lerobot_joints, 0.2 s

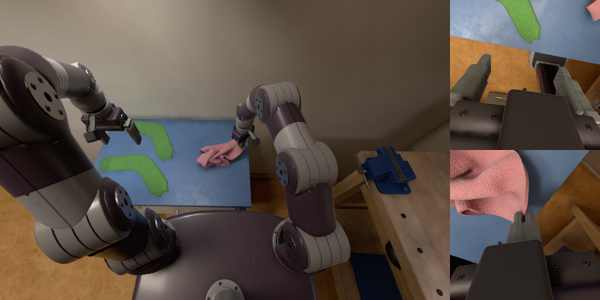R joints -14 51 20 76 1 33 -29, 509 -78 889, 0 1 -100, 67 -74 -1, 3. L joints 26 4 13 109 0 54 -26, 359 333 1144, 0 0 -100, 0 -100 0, 94. Torso joints 777. Base. Head 0 58. Camera 11 2 1638, 53 0 -85, 0 -100 0
{"right_j1.pos": -13.7, "right_j2.pos": 50.8, "right_j3.pos": 19.5, "right_j4.pos": 76.5, "right_j5.pos": 0.7, "right_j6.pos": 33.2, "right_j7.pos": -29.3, "right_grip.pos": 4, "left_j1.pos": 25.7, "left_j2.pos": 4.1, "left_j3.pos": 13.3, "left_j4.pos": 108.7, "left_j5.pos": 0.0, "left_j6.pos": 53.9, "left_j7.pos": -25.7, "left_grip.pos": 100, "t1.pos": 776.8, "forward.pos": 0.0, "left.pos": 0.0, "turn_left.pos": 0.0, "pan.pos": 0.0, "tilt.pos": 58.0}

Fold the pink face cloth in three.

{"right_j1.pos": -10.7, "right_j2.pos": 49.4, "right_j3.pos": 17.6, "right_j4.pos": 75.5, "right_j5.pos": 0.5, "right_j6.pos": 37.6, "right_j7.pos": -40.5, "right_grip.pos": 6, "left_j1.pos": 25.7, "left_j2.pos": 4.1, "left_j3.pos": 13.3, "left_j4.pos": 108.7, "left_j5.pos": 0.0, "left_j6.pos": 53.9, "left_j7.pos": -25.7, "left_grip.pos": 100, "t1.pos": 776.8, "forward.pos": 0.2, "left.pos": 0.2, "turn_left.pos": 0.0, "pan.pos": 0.1, "tilt.pos": 57.9}
